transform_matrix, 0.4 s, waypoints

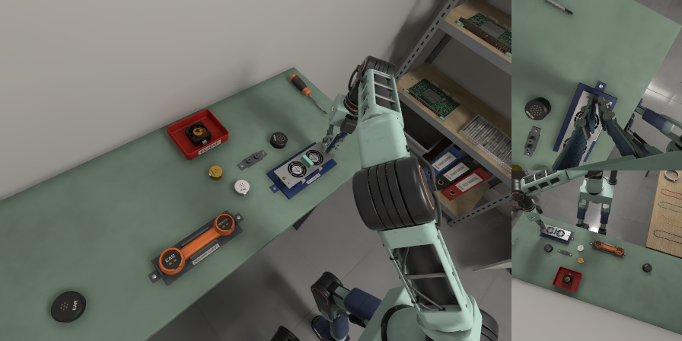R 488 -270 55, 1 0 -100, -85 -53 -1, 8. Base. Camera 366 335 722, 27 -47 -84, -71 -68 15
matrix: 0.530 -0.848 0.006 0.488 -0.848 -0.530 0.005 -0.270 -0.001 -0.008 -1.000 0.055; gripper: 0.008
base: 0.000 0.000 0.000

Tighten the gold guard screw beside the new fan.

matrix: 0.938 -0.348 0.002 0.486 -0.348 -0.938 0.006 -0.271 0.000 -0.007 -1.000 0.056; gripper: 0.023
